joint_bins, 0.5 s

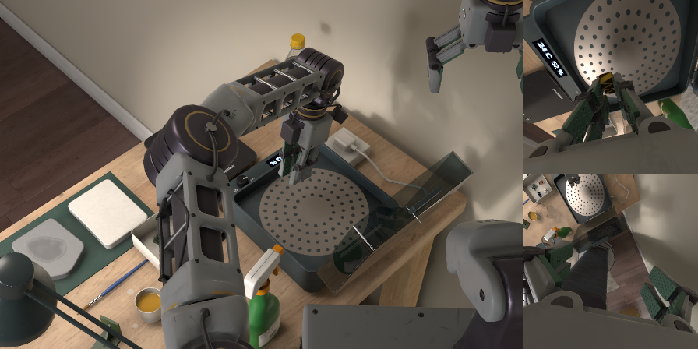R joints 138 29 -107 93 -49 97 -120, 504 -87 1453, 0 0 -100, 0 -100 0, 112. L joints 96 15 -123 56 -69 78 -14, 699 158 1028, -15 14 -98, -75 -66 1, 18. Torso joints 509. Camera -297 175 2197, 64 3 -77, 3 -100 -1

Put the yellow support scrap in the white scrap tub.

128 128 128 128 128 128 128 255 129 148 123 133 126 139 124 24 128
